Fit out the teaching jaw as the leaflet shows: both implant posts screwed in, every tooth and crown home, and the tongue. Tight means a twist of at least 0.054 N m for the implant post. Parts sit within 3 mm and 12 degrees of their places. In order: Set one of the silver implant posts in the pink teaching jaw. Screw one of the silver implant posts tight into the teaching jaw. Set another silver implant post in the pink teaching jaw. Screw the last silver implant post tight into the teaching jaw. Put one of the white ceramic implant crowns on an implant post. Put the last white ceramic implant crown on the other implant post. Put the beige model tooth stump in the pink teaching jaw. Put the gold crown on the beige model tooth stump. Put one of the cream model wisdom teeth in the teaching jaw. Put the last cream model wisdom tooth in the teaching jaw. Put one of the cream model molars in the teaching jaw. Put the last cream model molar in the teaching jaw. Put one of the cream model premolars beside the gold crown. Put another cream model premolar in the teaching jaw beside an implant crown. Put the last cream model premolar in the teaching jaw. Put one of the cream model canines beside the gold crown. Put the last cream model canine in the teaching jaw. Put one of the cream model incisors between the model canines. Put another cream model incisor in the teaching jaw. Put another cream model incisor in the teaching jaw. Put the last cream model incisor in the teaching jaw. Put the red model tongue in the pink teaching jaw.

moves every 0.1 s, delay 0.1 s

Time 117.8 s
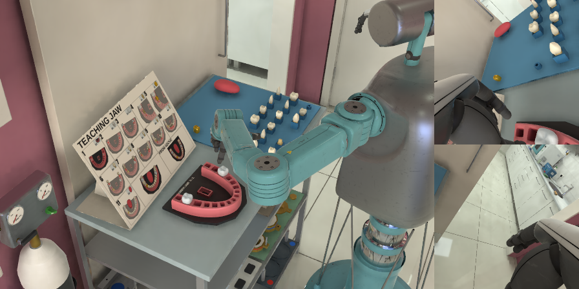C539 R636716672500600500450500587096t515488623i521606624m504606625e712702660 L503755558489599497521500402022t515479625i515427626m506456574e528697464

L527500538502480497500
L529500537502480497500e473498542
L531500536502480498500
L534499534502480498500
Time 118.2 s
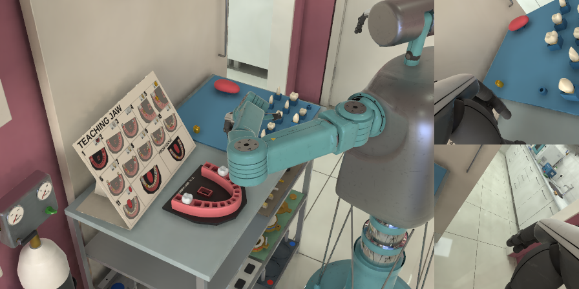C539 R636716672500600500450500587096t515488623i521606624m504606625e712702660 L516755574493600496547500412022t515479625i515427626m506456574e518697480

L539500532502480498500
L542500530502480498500
L546501527502480498500
L549502524502481498500e500507580
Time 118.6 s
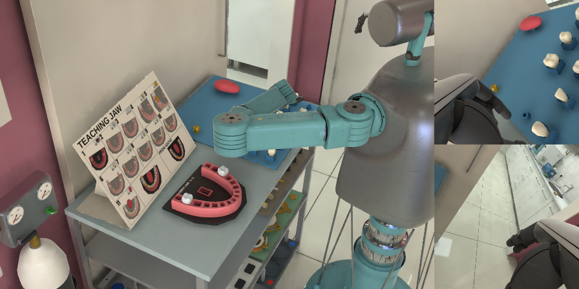C539 R636716672500600500450500587096t515488623i521606624m504606625e712702660 L533755586497600498570501429022t515479625i515427626m506456574e510698506

L549508521502482498500e508511578
L544514519501484499500e515511572
L530521513501489499500e514509549
L515522507e509508524
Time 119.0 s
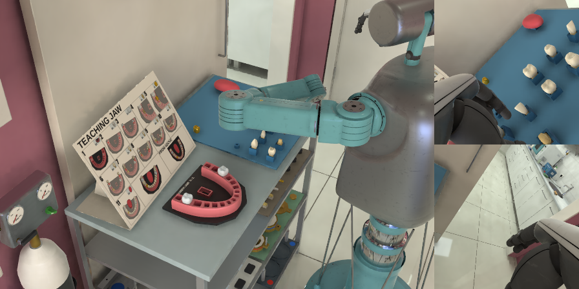C539 R636716672500600500450500587096t515488623i521606624m504606625e712702660 L552759595499600500585500448022t515479625i515427626m506456574e513702538

L505516501500498499500
hold
L500500501500500500500
hold
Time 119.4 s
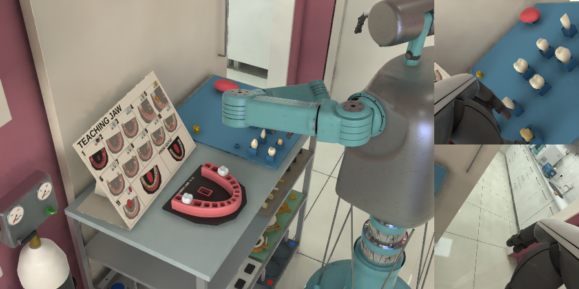C539 R636716672500600500450500586096t515488623i521606624m504606625e712702660 L555765595500600500587500451022t515479625i515427626m506456574e516705545

L500501500t500497500i500505500
L499507501500496500500t500494500i500507500
L499513502500493500500i500507500e504503509
L499515502500494500500t500495500i500507500e504498510
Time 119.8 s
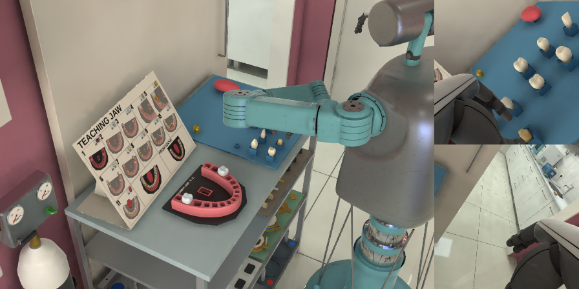C539 R636716672500600500450500586096t515488623i521606624m504606625e713702660 L554767596500600500589500454016t515475625i515431626m506456574e516705545

L500514501t500495500i500507500e503499506
L499510500t500495500i501507500e502502502
L500506499t500495500i501507500
Lt500495500i501507500
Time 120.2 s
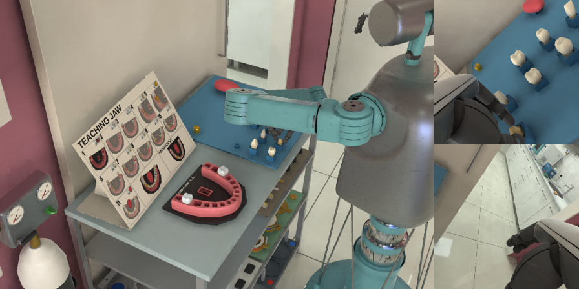C539 R636716672500600500450500586096t515488623i521606624m504606625e713702660 L554772596500600500590500457006t515469625i516440626m506456574e518706548

Lt500495500i501507500
Lt500497500i501506499
Lt500496498i501506497
Lt501493498i501508497m500500497
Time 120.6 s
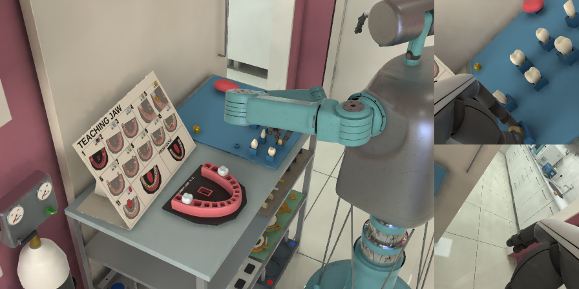C539 R636716672500600500450500586096t515488623i521606624m504606625e713702660 L554772596500600500590500457002t515467625i517444627m506456574e518706548

Lt501492497i501506497
Lt501491498i501508498m500500497
Lt501492498m500500497
L500498500
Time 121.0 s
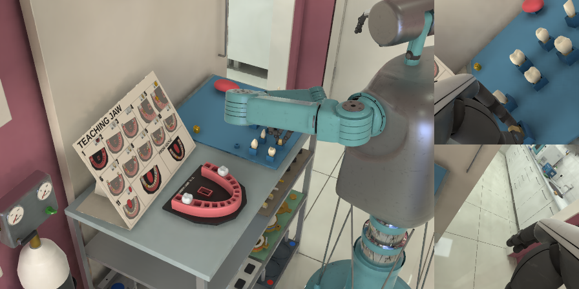C539 R636716672500600500450500586096t515488623i521606624m504606625e713702660 L554772596500600500590500457001t515466624i516444626m506456571e518706548

L500489500m500500497
L499477500
L496465498500501500500m500500497e495470495
L490458496500503500500e493458487
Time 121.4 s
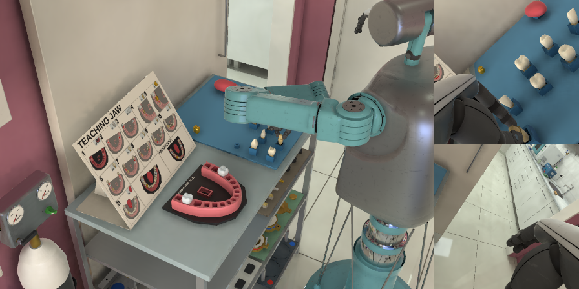C539 R636716672500600500450500586096t515488623i521606624m504606625e713702660 L554765596500600500590500457001t515466625i516444626m506456567e517704547

L476465491500507500500e487464464
L461477486500510500500e483478440
L452489481500512500500e486494427
L451495479500513500500e493502424
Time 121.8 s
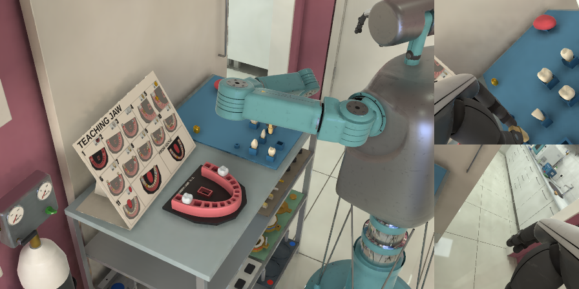C539 R636716672500600500450500586096t515488623i521606624m504606625e713702660 L542752592500600501585500447001t515466625i516445626m506456566e512690533

L454499475500515500500
L457499470500516501500
L462500462500517501500
L468500457500517500500
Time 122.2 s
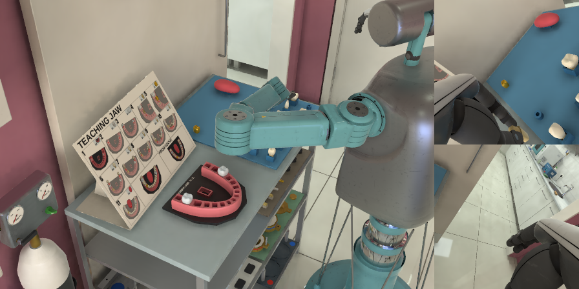C539 R636716672500600500450500586096t515488623i521606624m504606625e712702660 L523752581500600500571500430001t515466625i516444626m506456566e511692501

L474500453500517500500
L478500451500518500500
L482500449500518500500
L485500448500517501500
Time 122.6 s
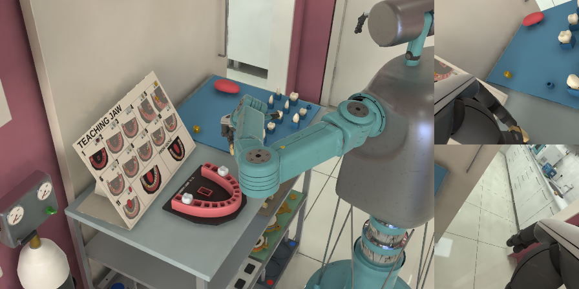C539 R636716672500600500450500586096t515488623i521606624m504606625e712702660 L512752561500600501551500414001t515466625i516444626m506456566e524697470

L486500448499517501500e543512464
L486500449499518500500
L486501449499518500500
L486501450499517500500
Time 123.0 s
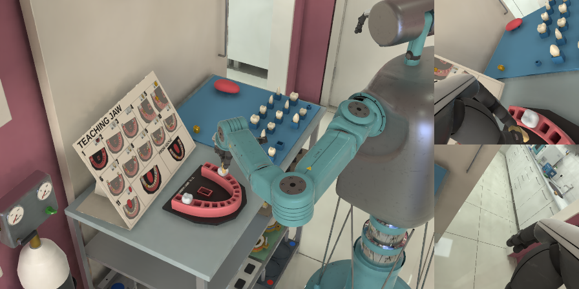C539 R636716672500600500450500586096t515488623i521606624m504606625e713702660 L505752540500600501529501404001t515466625i516444626m506456566e541701453

L488500457500515500500e518507491
L491501465500513500500e511507495
L493504474499510500500e505504498
L495506480499507500500e503503499
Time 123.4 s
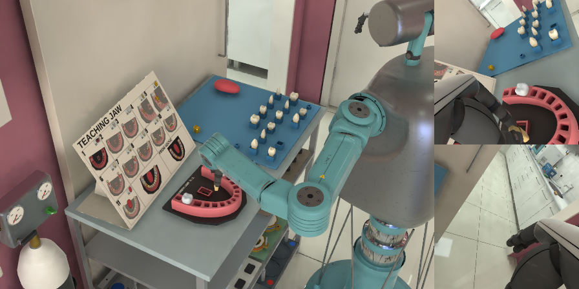C539 R636716672500600500450500586096t515488623i521606624m504606625e713702660 L500752523500600501509501400001t515466625i516445626m506456566e550704448

L497504489499504500500
hold
hold
hold
